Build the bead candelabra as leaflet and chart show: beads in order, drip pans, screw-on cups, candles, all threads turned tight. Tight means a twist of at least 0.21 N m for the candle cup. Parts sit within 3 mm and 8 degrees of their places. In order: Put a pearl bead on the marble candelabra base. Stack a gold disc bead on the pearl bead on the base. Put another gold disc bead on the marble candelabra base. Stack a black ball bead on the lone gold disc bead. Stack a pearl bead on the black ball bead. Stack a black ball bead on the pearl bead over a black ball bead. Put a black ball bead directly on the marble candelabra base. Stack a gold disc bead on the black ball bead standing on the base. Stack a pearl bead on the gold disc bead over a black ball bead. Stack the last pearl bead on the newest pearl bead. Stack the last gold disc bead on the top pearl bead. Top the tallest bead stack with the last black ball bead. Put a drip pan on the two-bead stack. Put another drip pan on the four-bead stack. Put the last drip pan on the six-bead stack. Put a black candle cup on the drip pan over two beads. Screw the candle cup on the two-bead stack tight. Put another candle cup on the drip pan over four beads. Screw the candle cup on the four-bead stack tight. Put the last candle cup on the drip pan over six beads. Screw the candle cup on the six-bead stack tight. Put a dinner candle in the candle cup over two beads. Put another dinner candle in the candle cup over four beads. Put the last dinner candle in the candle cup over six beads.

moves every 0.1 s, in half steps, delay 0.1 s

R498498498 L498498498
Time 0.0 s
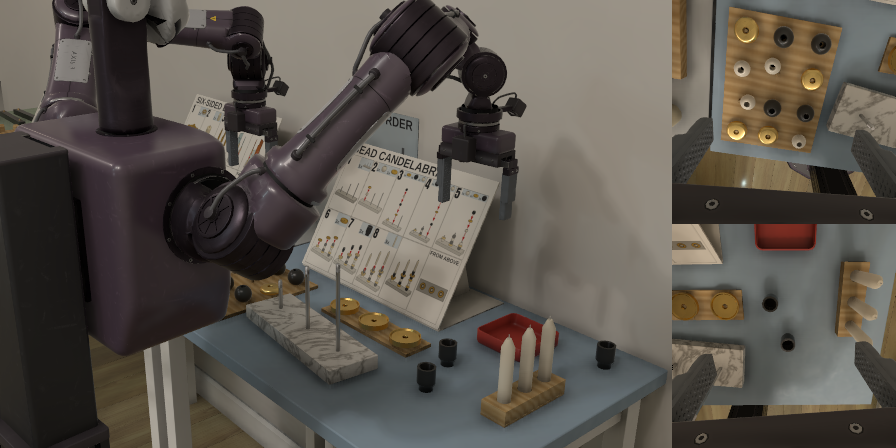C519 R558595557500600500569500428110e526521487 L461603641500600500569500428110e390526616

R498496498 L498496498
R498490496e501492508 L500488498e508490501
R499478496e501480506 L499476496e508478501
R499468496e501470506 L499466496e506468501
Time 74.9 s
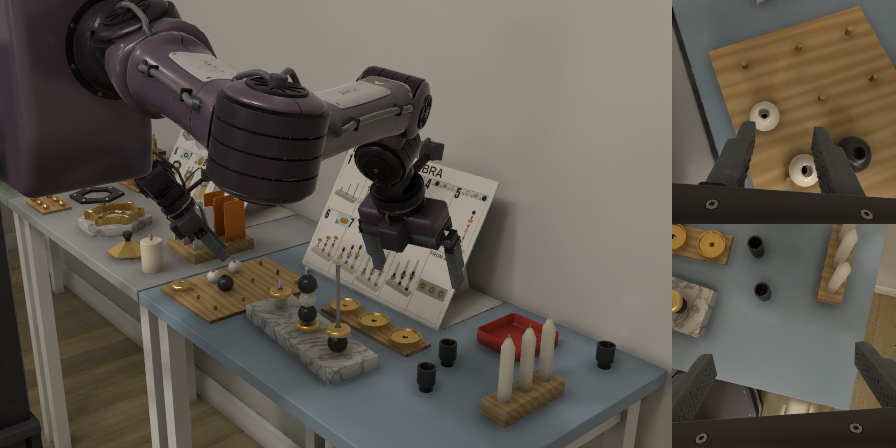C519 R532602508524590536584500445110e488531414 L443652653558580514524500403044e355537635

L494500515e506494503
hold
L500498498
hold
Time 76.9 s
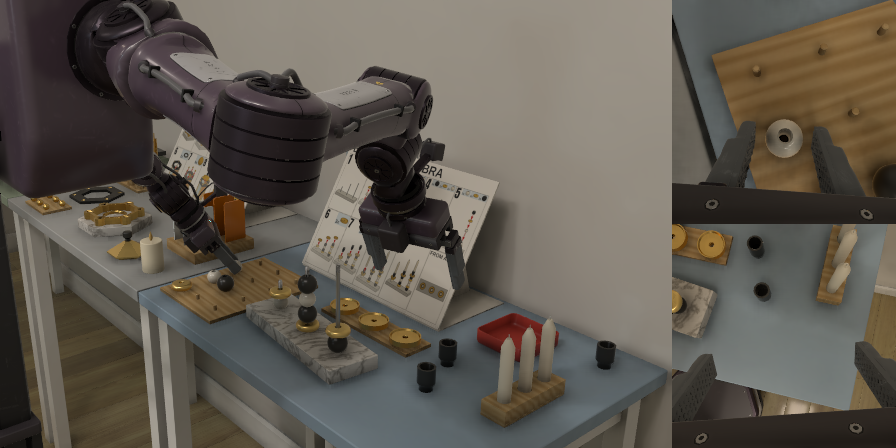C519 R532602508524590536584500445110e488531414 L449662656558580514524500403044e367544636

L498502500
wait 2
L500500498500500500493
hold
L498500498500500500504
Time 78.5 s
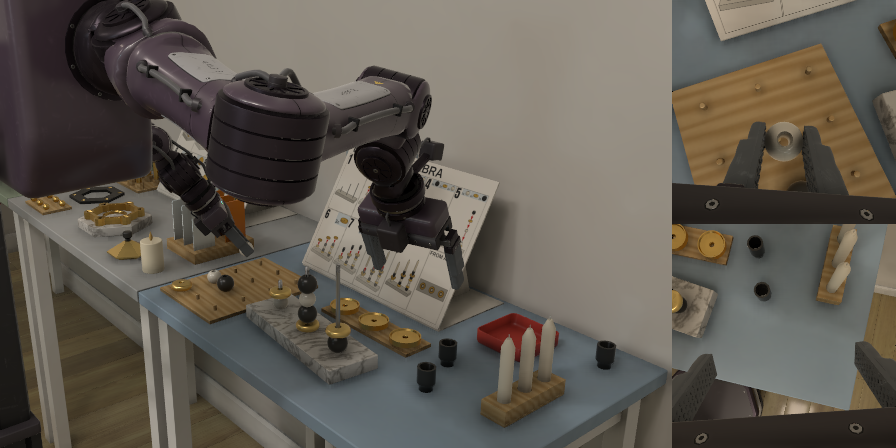C519 R532602508524590536584500445110e488531414 L461644637558580514524500403029e365537637

L549462411
L549462411e549508504
L549464411e561504504
L551464413
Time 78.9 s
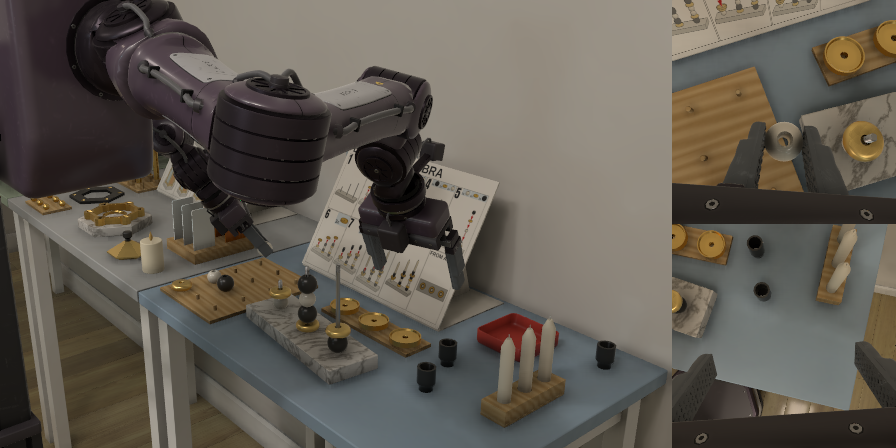C519 R532602508524590536584500445110e488531414 L472636617558580514524500403029e376539638

L549464413
L549464413500502500500
L549462413e581514486
L549462413e588514479
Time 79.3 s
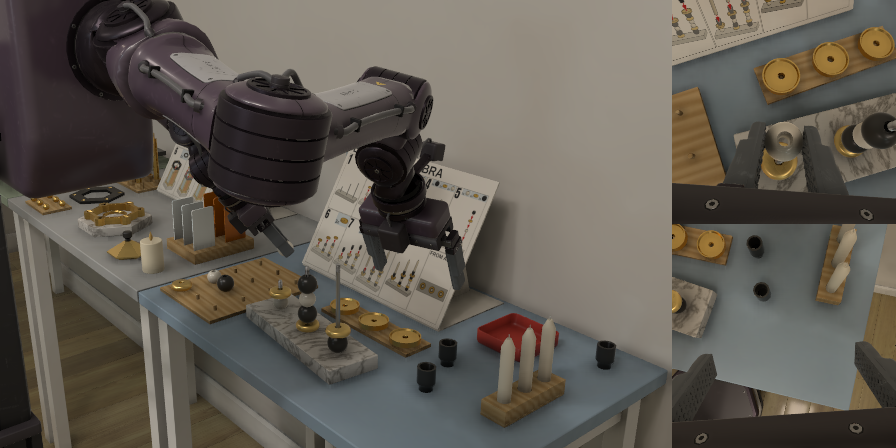C519 R532602508524590536584500445110e488531414 L484628597558580514523500403029e391542636

L549462413e589520470
L547464413e588526462
L548464415e587526454
L546464417e584524447
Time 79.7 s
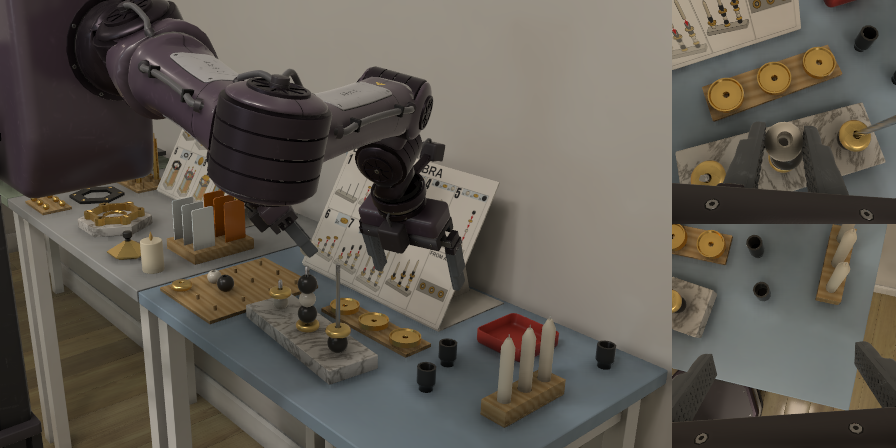C519 R532602508524590536584500445110e488531414 L495620577559580514523500403029e411547628

L541468426e574518448
L532474437e560514452
L523480457e544508462
L513486472e529504474
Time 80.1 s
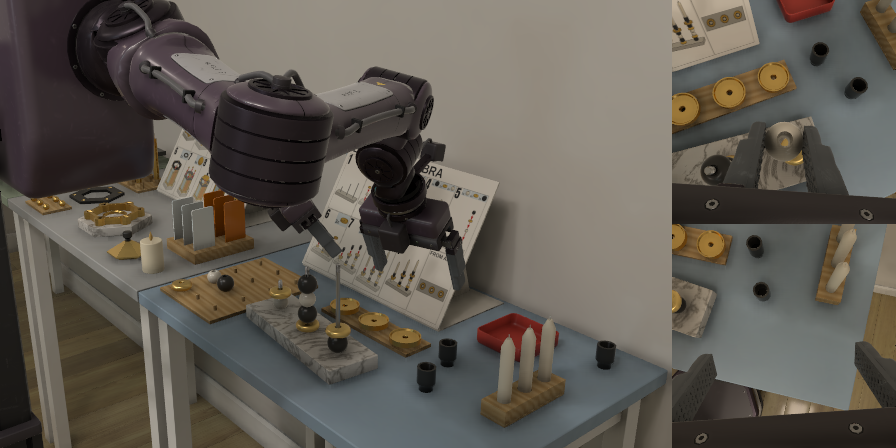C519 R532602508524590536584500445110e488531414 L504614562558580514523500403029e424550617

L504492487
hold
hold
hold
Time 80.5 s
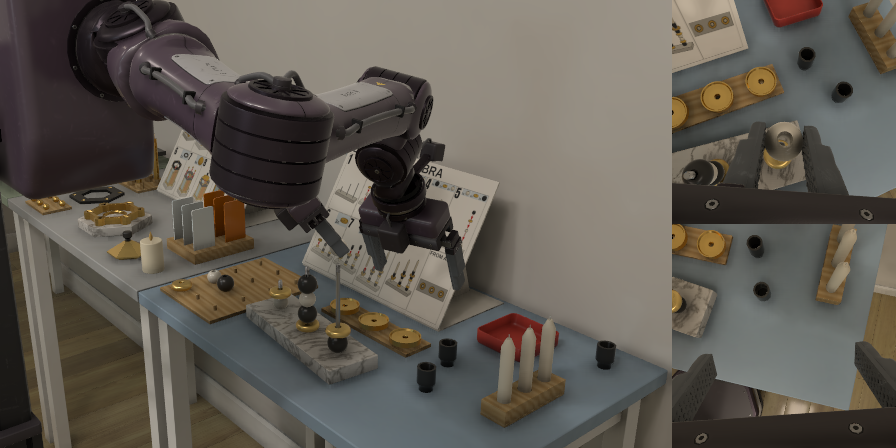C519 R532602508524590536584500445110e488531414 L505613559558580514523500403029e425551616

hold
hold
hold
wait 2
L496512502
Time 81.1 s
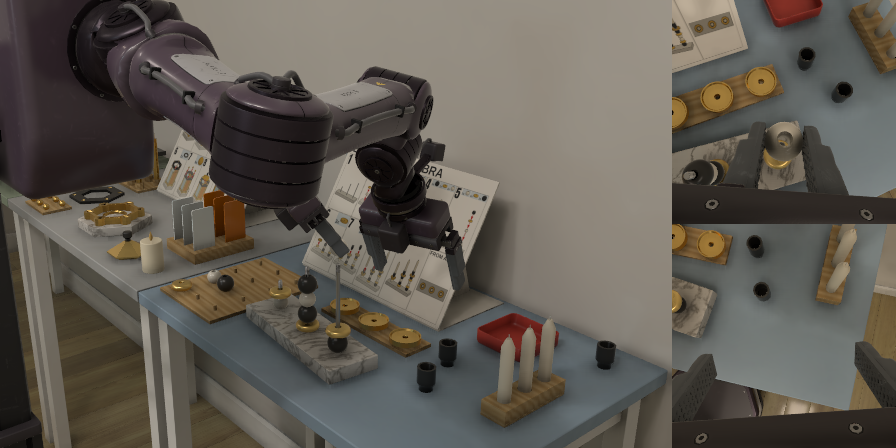C519 R532602508524590536584500445110e488531414 L505613559558580514523500403029e425551616

L496524502498500500500
L496526501
L496524501
L496540501
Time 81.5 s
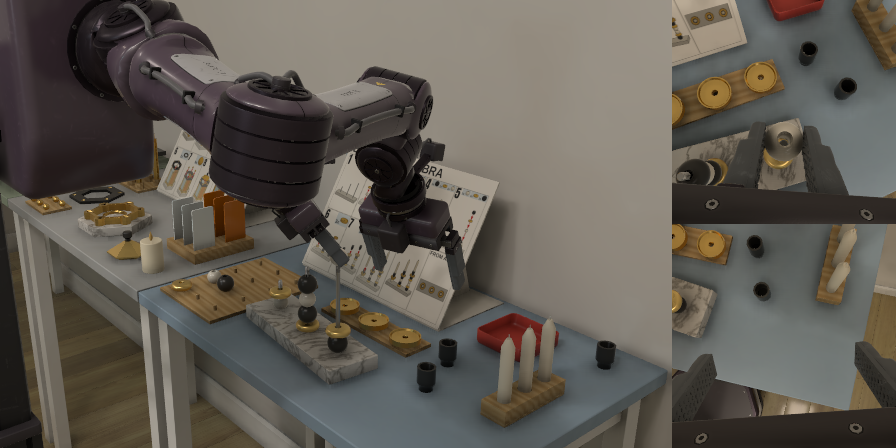C519 R532602508524590536584500445110e488531414 L505619560558580513523499403029e424552616

L496558501e501502496
L496572501e505502493
L498578500e507508489
L496572501e506512487
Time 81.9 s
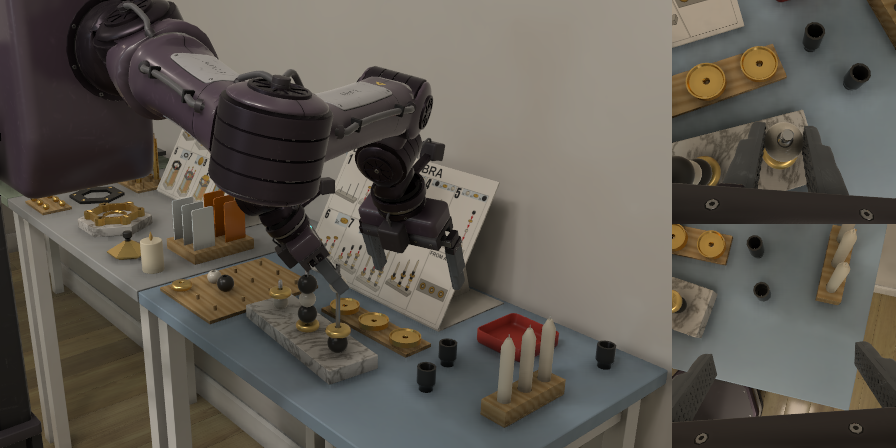C519 R532602508524590536584500445110e488531414 L505636560558580514523500403029e425554615

L496560501e508510485
L496546501
L496530501500500500514
L496516501
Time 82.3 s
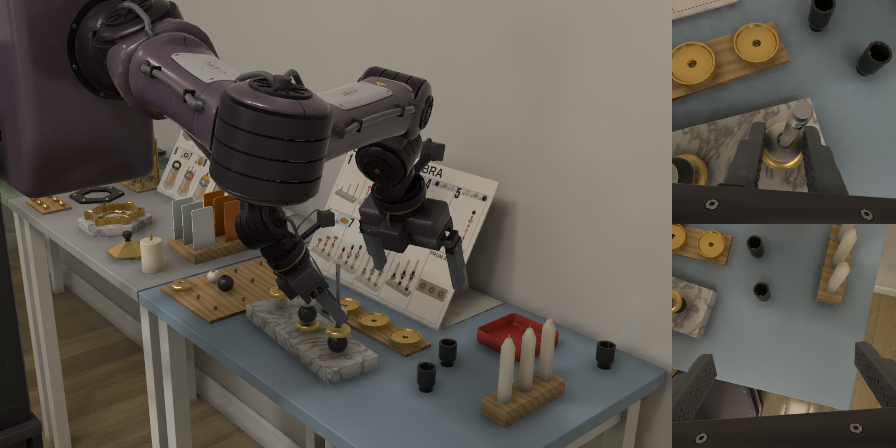C519 R532602508524590536584500445110e488531414 L505645560558580513523499403029e426556612

L496508501
hold
hold
hold
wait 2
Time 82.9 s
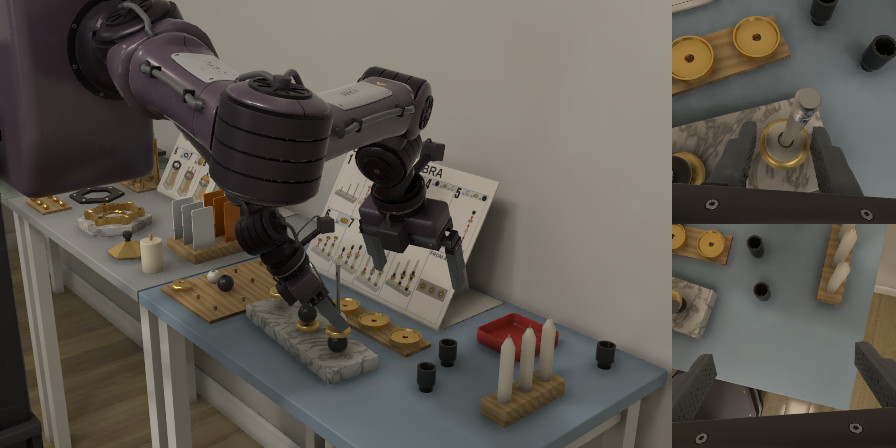C519 R532602508524590536584500445110e488531414 L505646560558580513523500403043e426556612

L473488493
L447478493500498500500
L427478511500486500500e467502528
L418484533500476498500
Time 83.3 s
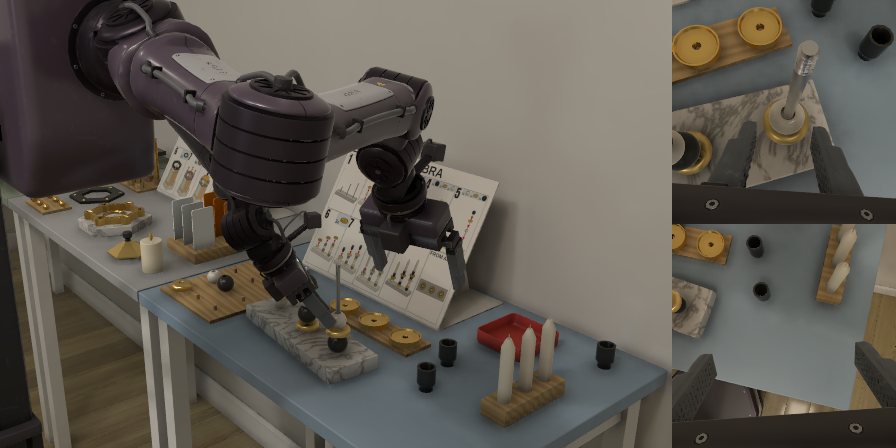C519 R532602508524590536584500445110e488531414 L495643560557580516527499404043e421556616

L430496551502470500500
L448506563502464500500
L454510568500462500500e451524512
L456510566500464500500e453520512
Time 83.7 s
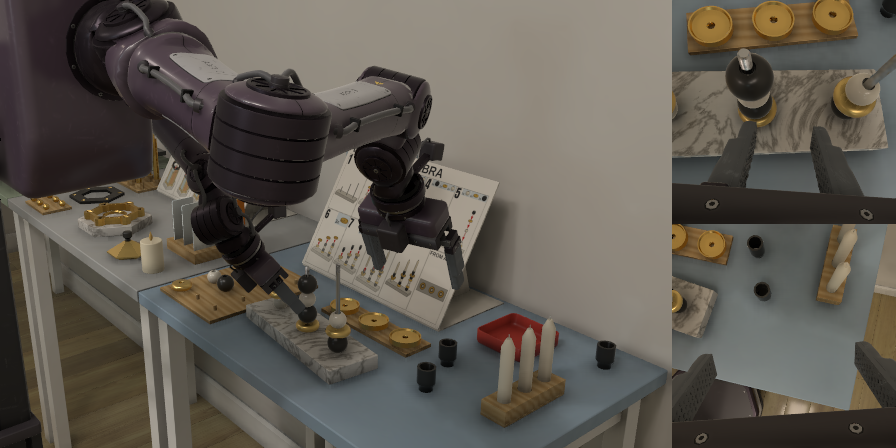C519 R532602508524590536584500445110e488531414 L483643573552580530551499414043e409561621

L454508566502464500500e449522509
L452508567500464500500e446524505
L452508567500464500500e446522503
L454508566502464500500
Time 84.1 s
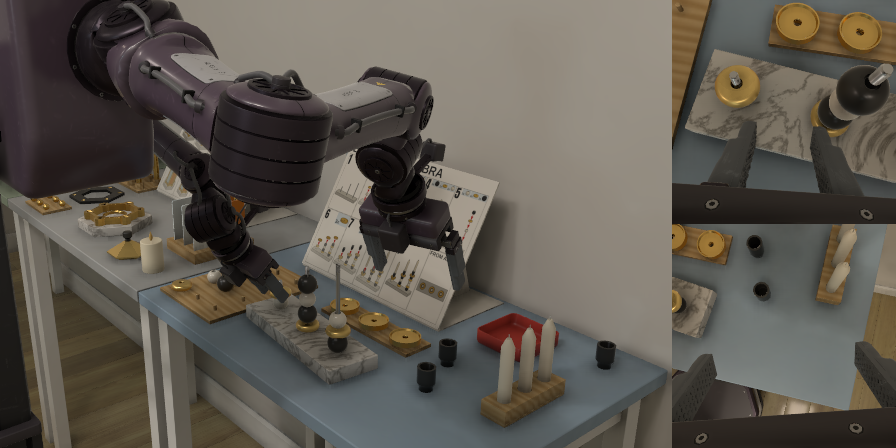C519 R532602508524590536584500445110e488531414 L473645588541580543573499431043e397565623

L454508564502464500500
L452508565500464500500
L452508565500464500500
L452508565502464500500
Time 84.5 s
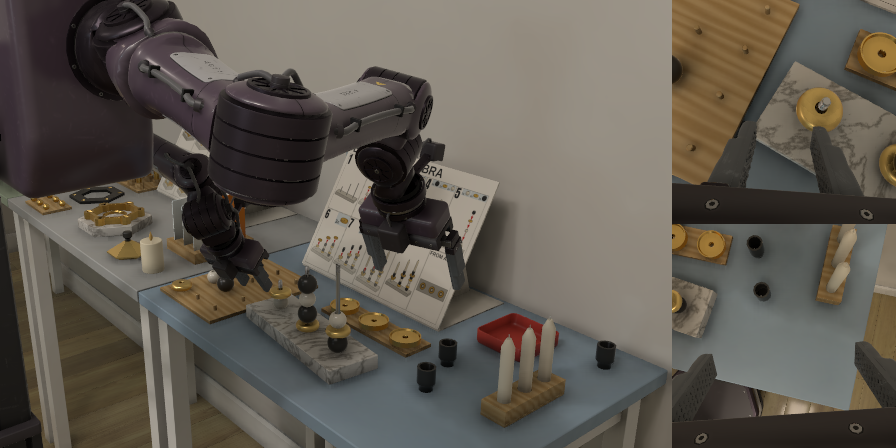C519 R532602508524590536584500445110e488531414 L463647603527580553589500454043e384570622

L454508564502466500500
L454508562500466500500
L452508563500464500500
L452508563502464500500
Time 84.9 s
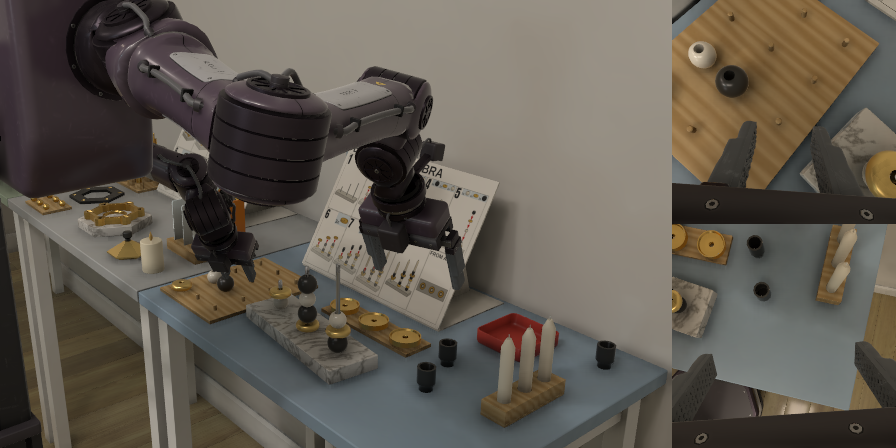C519 R532602508524590536584500445110e488531414 L453649617512580559598500480043e373574619

L453508560502464500500
L455508558500466498500
L458506552500470498500
L463504545502474500500
